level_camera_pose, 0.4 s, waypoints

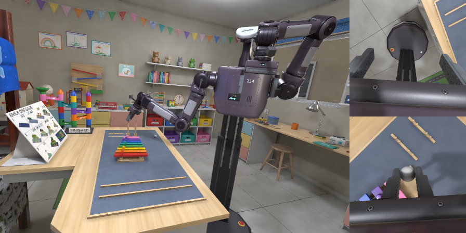R -317 310 1254, -49 85 19, 36 0 93, 24. L 333 12 697, 0 100 0, -97 0 26, 110. Base. Camera 484, 2 20 98, 100 -10 0
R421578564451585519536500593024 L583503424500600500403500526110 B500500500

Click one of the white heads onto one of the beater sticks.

R421583563453587518536500593000 L583503425500600500403500526110
